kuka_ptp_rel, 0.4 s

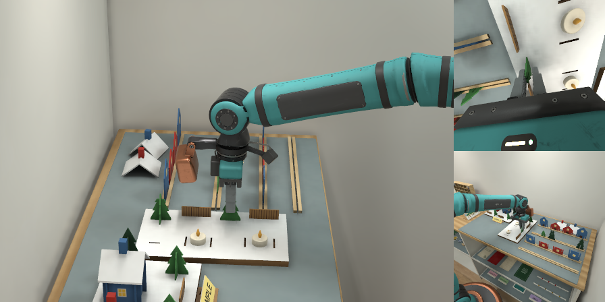R joints 30 1 107 0 72 -14, 576 -295 62, 0 0 -100, 26 96 0, 14. Base. Camera 916 1109 893, -21 -88 -44, -98 22 2

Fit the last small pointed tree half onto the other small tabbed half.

PTP_REL {A1 0.96, A2 -0.22, A3 -4.53, A4 0.02, A5 4.86, A6 8.06}
